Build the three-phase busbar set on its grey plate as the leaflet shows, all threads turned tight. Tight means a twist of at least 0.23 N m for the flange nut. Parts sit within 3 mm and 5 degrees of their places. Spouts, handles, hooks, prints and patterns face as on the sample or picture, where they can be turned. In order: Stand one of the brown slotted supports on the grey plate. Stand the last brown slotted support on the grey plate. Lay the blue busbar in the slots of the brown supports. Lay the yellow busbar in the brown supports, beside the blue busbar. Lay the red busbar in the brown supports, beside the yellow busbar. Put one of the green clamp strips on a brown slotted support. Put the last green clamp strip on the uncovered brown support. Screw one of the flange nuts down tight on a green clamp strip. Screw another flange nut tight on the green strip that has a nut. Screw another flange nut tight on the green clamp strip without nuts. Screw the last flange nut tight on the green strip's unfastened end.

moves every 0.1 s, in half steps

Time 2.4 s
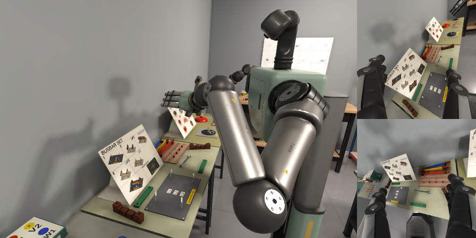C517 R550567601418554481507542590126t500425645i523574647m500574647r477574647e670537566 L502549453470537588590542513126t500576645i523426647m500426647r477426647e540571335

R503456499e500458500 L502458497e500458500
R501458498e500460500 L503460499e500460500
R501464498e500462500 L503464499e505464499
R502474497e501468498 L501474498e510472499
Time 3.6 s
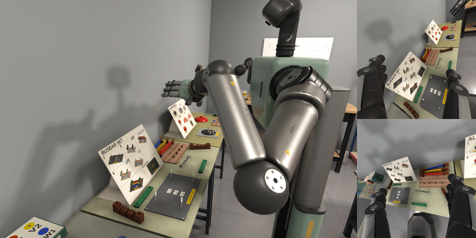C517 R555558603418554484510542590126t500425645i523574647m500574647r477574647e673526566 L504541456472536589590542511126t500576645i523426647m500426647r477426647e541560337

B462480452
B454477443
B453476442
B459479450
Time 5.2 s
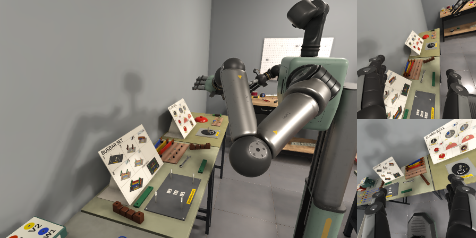C517 R617558621416554502529542586126t500425645i523574647m500574647r477574647e725526558 L535540489492537593590542491126t500576645i523426647m500426647r477426647e544560366

hold
hold
R502496501498502499500
R499494502495504497500
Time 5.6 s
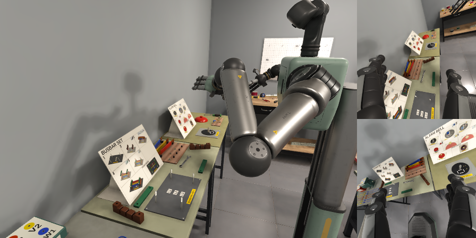C517 R617558621416554502530543585126t500425645i523574647m500574647r477574647e725526558 L535540490492537593590542491126t500576645i523426647m500426647r477426647e544560366

R496494502493506496500
R493494505491508495500e497482512
R492490507489508496500e495478516
R490488506487510495500e490478517
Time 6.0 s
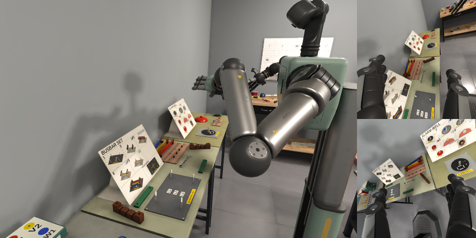C517 R615556623418557502536548580126t500425645i523574647m500574647r477574647e723522561 L535540490492537593590542491126t500576645i523426647m500426647r477426647e544560366

R489488507487512495500e492482518
R486488508485512494500e489480524
R482488508483514493500e485474526
R476488509482516492500e483470529
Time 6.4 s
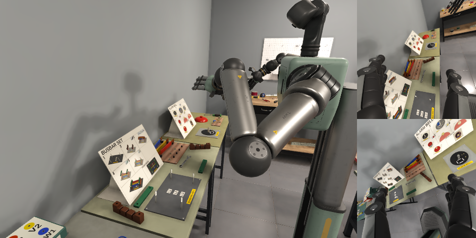C517 R611554625421562503546555569126t500425645i523574647m500574647r477574647e721518566 L535540490492537593590542491126t500576645i523426647m500426647r477426647e544560366

R473486510479518492500e479470532
R470486508479520492500e479472532
R466486506476522493500e476476534
R465488505476524493500e473476535
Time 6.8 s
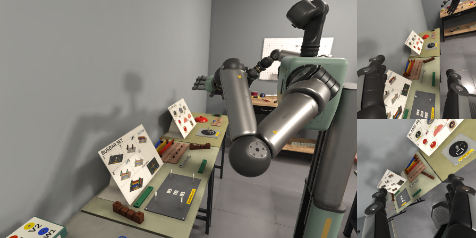C517 R604552628426567504559563551126t500425645i523574647m500574647r477574647e716511573 L535540490492537593590542491126t500576645i523426647m500426647r477426647e544560366

R460488505474526492500e469472538
R455490502473528494500e464474539
R450492499471528495500e463478541
R446494497470530496500e455478541
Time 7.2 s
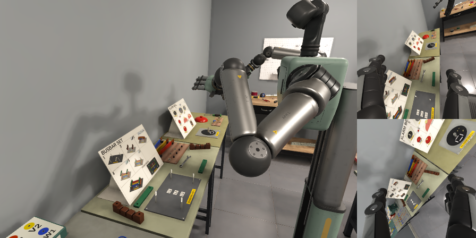C517 R594550629430571504570568523126t500425645i523574647m500574647r477574647e708506582 L535540490492537593590542491126t500576645i523426647m500426647r477426647e544560366

R445498496468532495500e454484543
R442500492467534497500e453488542
R440502488467534497500e451490541
R438504483464536498500e447492541
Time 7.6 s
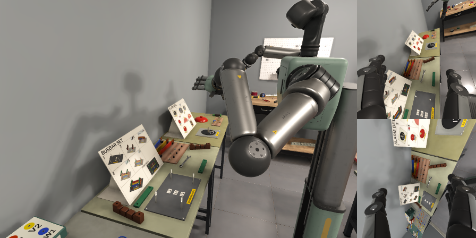C517 R581551627433574503573567488126t500425645i523574647m500574647r477574647e699503591 L535540490492537593590542491126t500576645i523426647m500426647r477426647e544560366

R436508479462538499500e444500542
R434512478459540499500e444508542
R433516475457540498500e444514542
R435518472454542499500e444516537
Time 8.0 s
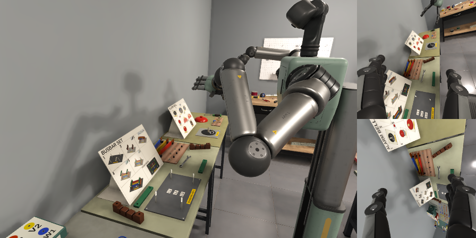C517 R566554623434575498564556448126t500425645i523574647m500574647r477574647e687504600 L535540490492537593590542491126t500576645i523426647m500426647r477426647e544560366

R437520469454544499500e446520534
R440522468453544498500e449528533
R443526467450546499500e448532530
R446528466448548498500e452540528
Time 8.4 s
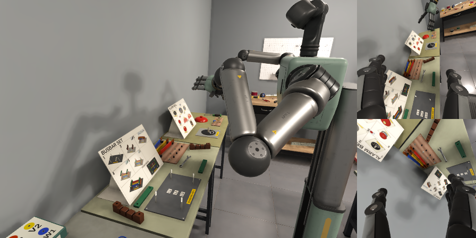C517 R552560616433574493541529413126t500425645i523574647m500574647r477574647e676509607 L535540490492537593590542491126t500576645i523426647m500426647r477426647e544560366

R450530467446548497500e452542523
R453532466445550496500e456548521
R456532468445552496500e461552517
R462532469443550495500
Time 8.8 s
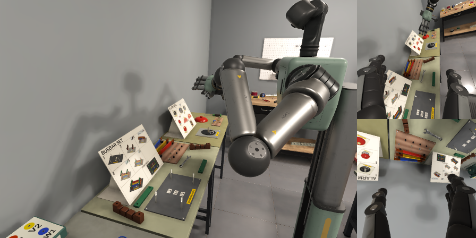C517 R542567610432572487506488401126t500425645i523574647m500574647r477574647e666519611 L535540490492537593590542491126t500576645i523426647m500426647r477426647e544560366

R468534472441552494500
R472536477441552494500e472560505 Le500502500
R476538477442552492500e476564502
R483540481441552489500e480566498
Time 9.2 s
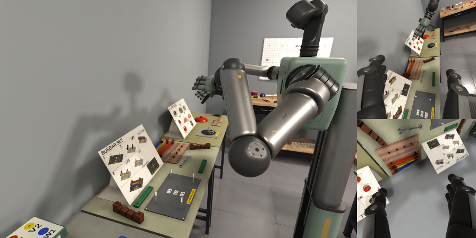C517 R535575605430569482469448421126t500425645i523574647m500574647r477574647e661531612 L535540490492537593590542491126t500576645i523426647m500426647r477426647e544560365

R486536485440554491500e487564495
R490540490440554491500e493562492
R495540493441554489500e495562488
R500540496442554488500e497566485
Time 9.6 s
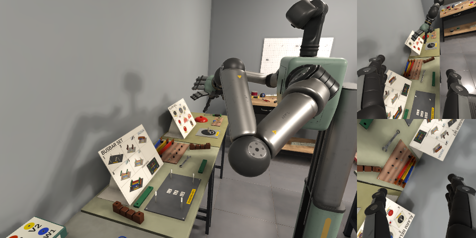C517 R533583604427566480441426469126t500425645i523574647m500574647r477574647e659544611 L535540490492537593590542491126t500576645i523426647m500426647r477426647e544560365

R505542499444552489500e500560484
R509542501446550490500e506554482
R511540504449550489500e507550481
R515542506449550489500
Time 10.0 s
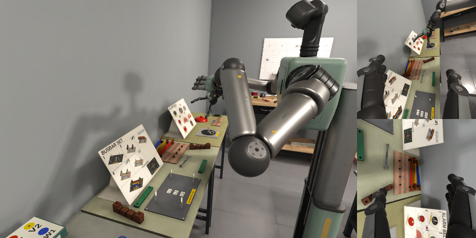C517 R534593605426564482433430524126t500425645i523574647m500574647r477574647e661556607 L535540490492537593590542491126t500576645i523426647m500426647r477426647e544560366

R518542508451546488500
R520540509453544489500
R524540511458544489500
R526540510459542490500
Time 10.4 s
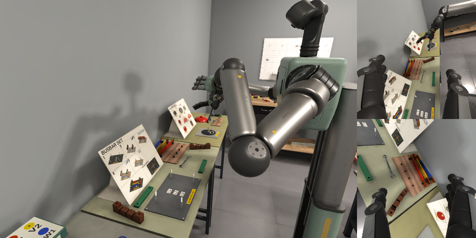C517 R538602608425564484444451566126t500425645i523574647m500574647r477574647e664564602 L535540490492537593590542491126t500576645i523426647m500426647r477426647e544560366

R526536510462540490500
R526534510464538491500
R527532509468534491500
R527532509470532492500
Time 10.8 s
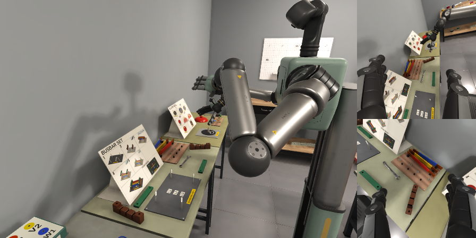C517 R544610611425565487463475589126t500425645i523574647m500574647r477574647e668571597 L535540490492537593590542491126t500576645i523426647m500426647r477426647e544560366

R525526509473530494500
R524524507478526494500
R522520506482522494500e510506490
R520518505484518495500
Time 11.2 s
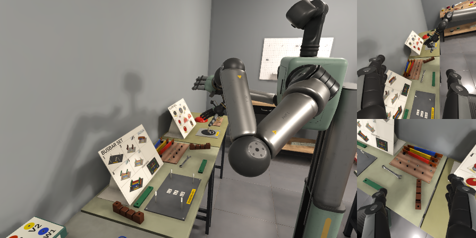C517 R548616613426566490480492598126t500425645i523574647m500574647r477574647e671574593 L535540490492537593590542491126t500576645i523426647m500426647r477426647e544560366

R516514505486516496500
R512510503490512497500
R511506502494508499500
R507502500496504500500
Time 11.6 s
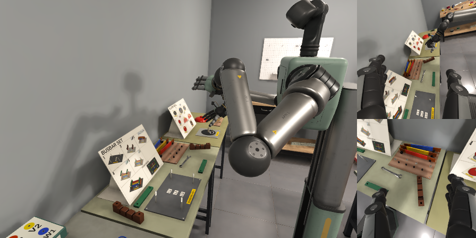C517 R551618614426567491488500599126t500425645i523574647m500574647r477574647e672576591 L535540490492537593590542491126t500576645i523426647m500426647r477426647e544560366

hold
hold
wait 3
R505496496
hold
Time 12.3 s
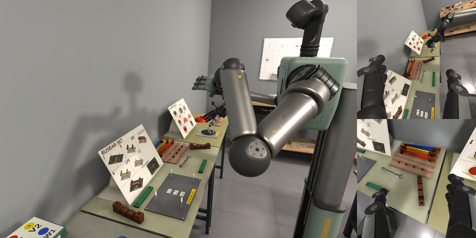C517 R551618614426567491488500599126t500425645i523574647m500574647r477574647e673576591 L535540490492537593590542491126t500576645i523426647m500426647r477426647e544560365

hold
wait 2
Ri500504498r500504498
Ri500513494r500513494
Ri500518490r500518490
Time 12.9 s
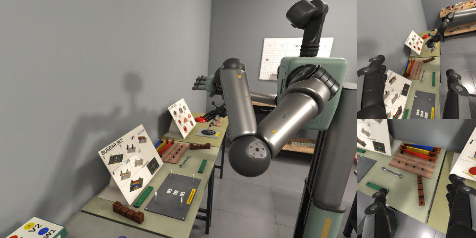C517 R551618614426567491488500599126t500425645i523577645m500574647r477577645e673576591 L535540490492537593590542491126t500576645i523426647m500426647r477426647e544560365

Ri500524485r500524485
Ri500516489r500516489
Ri500512491r500512491
hold
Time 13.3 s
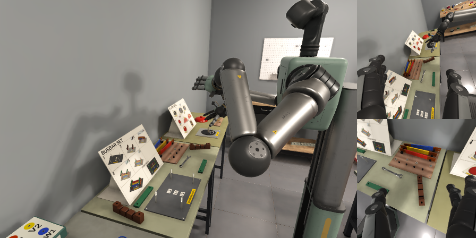C517 R551618614426567491488500599126t500424645i523599632m500574647r477599632e673576591 L535540490492537593590542491126t500576645i523426647m500426647r477426647e544560365

hold
R496520500t500502500m500499500
R490546501t500505500m500495500
R484568504500502500500t500508500m500492500
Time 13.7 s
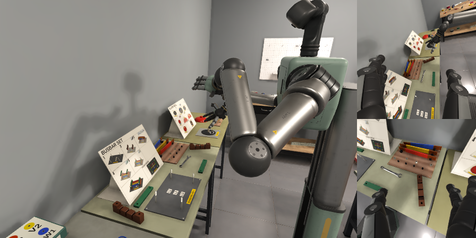C517 R550623614426567491488500599126t500426645i523602630m500572647r477602630e671578590 L535540489492537593590542491126t500576645i523426647m500426647r477426647e544560365

R478584506t500510500m500490500
R479588504t500511500m500490500
R482584503t500509500m500489500
R487568502503500499500t500507500m500489500
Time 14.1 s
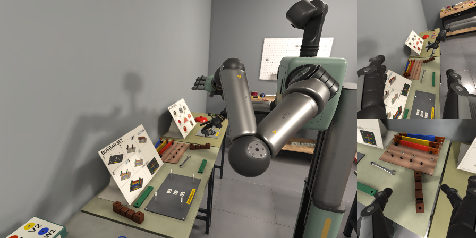C517 R545642616426567491488501599104t500438646i523602629m500560647r477602629e664584587 L535540490492537593590542491126t500576645i523426647m500426647r477426647e544560366

R493552500t500506499m500489499
R498534499t500506499m500489499
R501518498t500507500m500489500
R503506499t500508500m500489500
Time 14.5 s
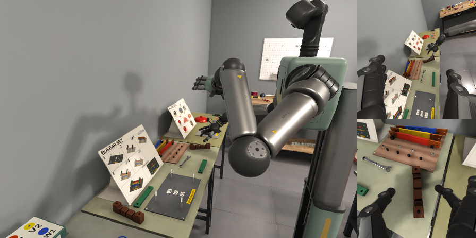C517 R543650616426567491488500599084t500444645i523602629m500547646r477602629e661587585 L535540490492537593590542491126t500576645i523426647m500426647r477426647e544560365

Rt500508500m500488500
Rt500509500m500488500
R501498498t500509500m500489500
Rt500509500m500495500
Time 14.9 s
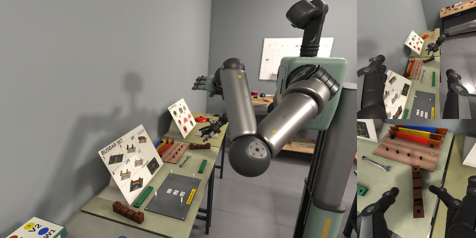C517 R543650616426567491488500599063t500453645i523602629m500533647r477602629e660587585 L535540490492537593590542491126t500576645i523426647m500426647r477426647e544560365

Rt500509500m500496500
Rt500509500
Rt500510500m500498500
Rt500502499m500496499
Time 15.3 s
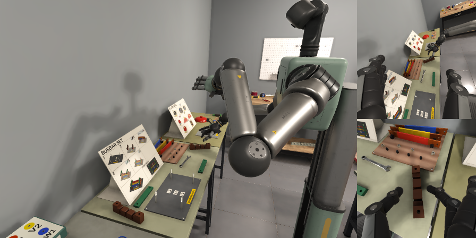C517 R543651616426567491488500599050t500462645i523602629m500530647r477602629e660587585 L535540490492537593590542491126t500576645i523426647m500426647r477426647e544560365

Rt500512498i500497503m500480495r500497503
Rt500502499i500501500m500500501r500501500
Rt500502500m500502501
Rt500501500m500510502
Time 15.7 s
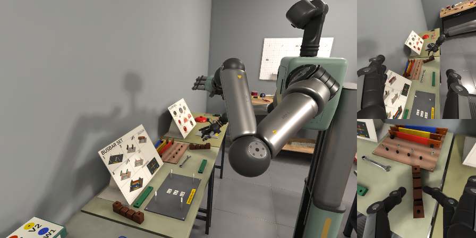C517 R543651616426567491488500599038t500468644i523602630m500524646r477602630e660587585 L535540490492537593590542491126t500576645i523426647m500426647r477426647e544560365

R501500498t500501501
R497514498i500502498r500502498
R490530497i500502498r500502498
R489544498
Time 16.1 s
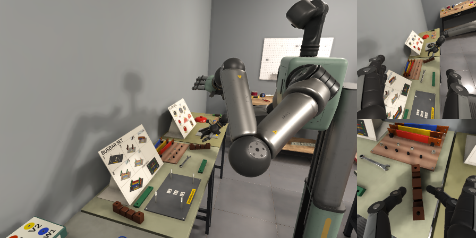C517 R542654616426567491488500599042t500469645i523601631m500529646r477601631e658588585 L535540490492537593590542491126t500576645i523426647m500426647r477426647e544560365

R492552498
R498548496
R501536498
R503522499
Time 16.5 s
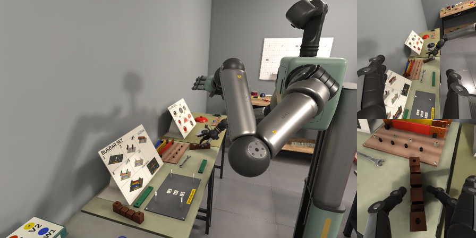C517 R540664616426567491488500599042t500469645i523601631m500529646r477601631e653590583 L535540490492537593590542491126t500576645i523426647m500426647r477426647e544560366

R504514498
hold
R501500498
Rt500502500i500502498m500499500r500502498
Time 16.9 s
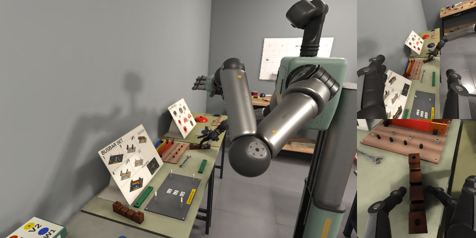C517 R541666616426567491488500599042t500469645i523601631m500529646r477601631e652591582 L535540490492537593590542491126t500576645i523426647m500426647r477426647e544560365

Rt500505500m500495500
Rt500506500
Rt500506500m500495500
Rt500506500m500495500
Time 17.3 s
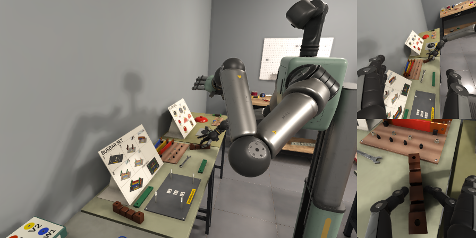C517 R541666616426567491488500599032t500475645i523600631m500524646r477600631e652591582 L535540490492537593590542491126t500576645i523426647m500426647r477426647e544560365

Rt500506500m500495500
Rt500506500m500495500
Rt500501500m500495500
Rt500505498i500502498m500493498r500502498
Rt500517493i500499500m500474489r500499500
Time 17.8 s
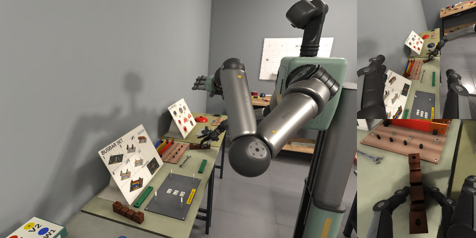C517 R541666616426567491488500599024t500478645i523600632m500520647r477600632e652591582 L535540490492537593590542491126t500576645i523426647m500426647r477426647e544560365

Rt500529486i500497503m500460477r500497503
R501498498t500532483i500494504m500456471r500494504
Rt500532483i500494504m500456471r500494504
Ri500494504r500494504
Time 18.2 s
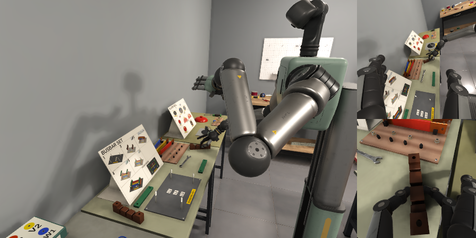C517 R541667616426567491488500599021t500480644i523593637m500519646r477593637e652591582 L535540490492537593590542491126t500576645i523426647m500426647r477426647e544560365

Ri500493504r500493504
Ri500493504r500493504
Rt500531484i500493504r500493504
R501496498i500493504r500493504
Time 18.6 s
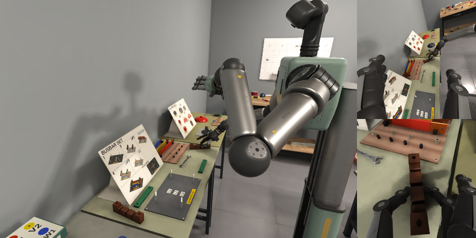C517 R541666616426567491488500599021t500481644i523585641m500519646r477585641e652591582 L535540490492537593590542491126t500576645i523426647m500426647r477426647e544560365

R501482498i500493504r500493504
R501464498
R501442498e521484516
R502424497503496502500
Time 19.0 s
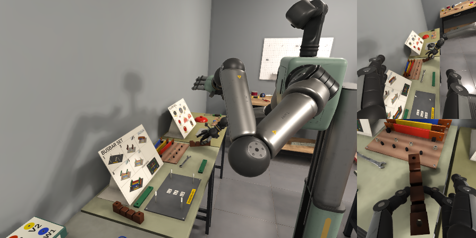C517 R540658616426567492488499599021t500481644i523580645m500519646r477580645e655589584 L535540490492537593590542491126t500576645i523426647m500426647r477426647e544560365

R498418487514488504500
R494422478526478503500
R491438467537468503500
R488456461545460505500
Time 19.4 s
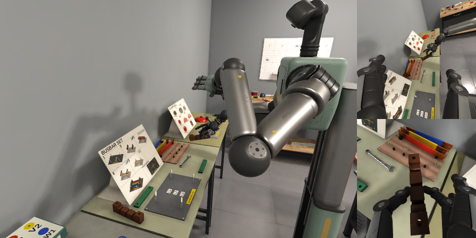C517 R539643611426567493470477593021t500481644i523579645m500519646r477579645e662584588 L535540490492537593590542491126t500576645i523426647m500426647r477426647e544560365

R486472453553454505500
R485482450557452505500
R486490448558450503500
R488496449558450503500
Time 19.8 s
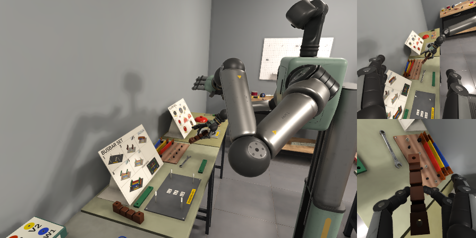C517 R536640600427568496443443559021t500480644i523579645m500519646r477579645e663580591 L535540490492537593590542491126t500576645i523426647m500426647r477426647e544560366

R487496451558450503500
R486496448558450503500
R486496448558450503500
R487498446559450502500
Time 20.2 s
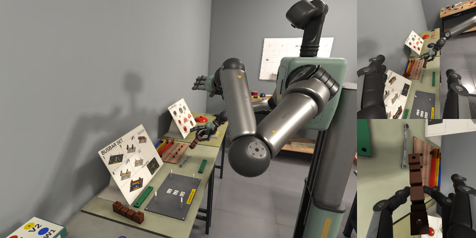C517 R532641589427568499432427506021t500480644i523579645m500519646r477579645e662579593 L535540490492537593590542491126t500576645i523426647m500426647r477426647e544560366

R485496450558450499500
R486496448558448499500
R486496448558448499500
R486498448558450499500
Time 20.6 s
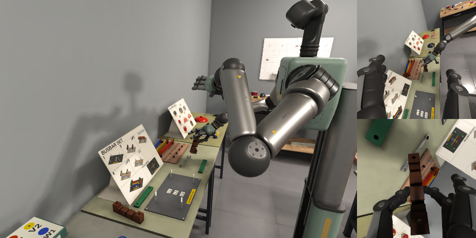C517 R529640579427569502440438450021t500480644i523579645m500519646r477579645e657578594 L535540490492537593590542491126t500576645i523426647m500426647r477426647e544560366

R486496448557450498500
R486498448557448498500
R486496448558448499500
R488498449558450496500
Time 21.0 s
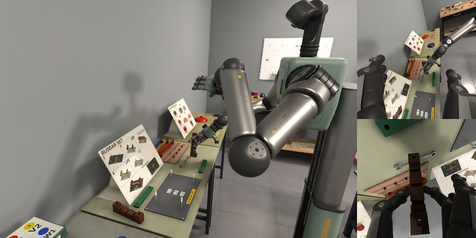C517 R525640568427569505466470411021t500481644i523579645m500519646r477579645e651580594 L535540489492537593590542491126t500576645i523426647m500426647r477426647e544560366

R488496449558450496500
R486496448558448496500
R486498448559448494500
R485498450559448494500
